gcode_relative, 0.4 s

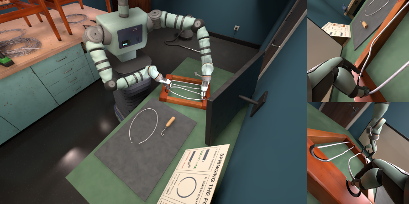R 396 126 55, 18 15 -97, 74 63 24, 0, tips 13 36 104, 14 45 106, 6 38 52. L 600 285 58, 13 10 -99, -64 77 0, 25, tips 13 -13 104, 13 -66 105, 5 -37 62. Base. Camera 989 -448 834, -53 39 -76, 58 82 1

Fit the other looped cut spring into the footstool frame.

T2 G91 G1 X-2.6 Y-1.8 Z-0.6 A0.3 B-0.4 C0.3 S31.1
